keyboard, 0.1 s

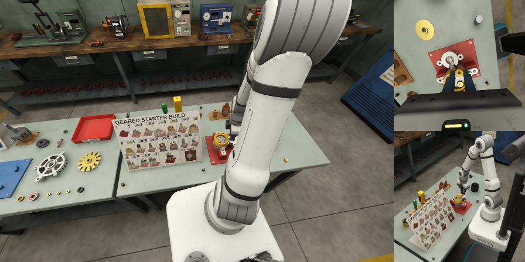R 183 624 434, 1 100 0, -6 0 -100, 19. Base. Head -15 53. Camera 782, 0 80 60, 100 0 0

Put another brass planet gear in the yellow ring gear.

> a8 f2 w2 x19
